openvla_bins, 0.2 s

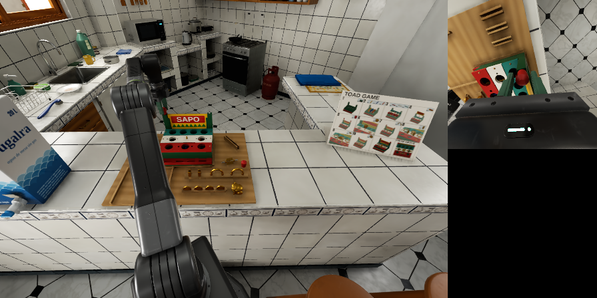R -311 -203 922, 1 74 67, 18 -66 73, 37. Base. Head -32 42. Camera 675, 0 -74 -67

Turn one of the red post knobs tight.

128 128 128 128 63 69 85 128 128 128 128 128
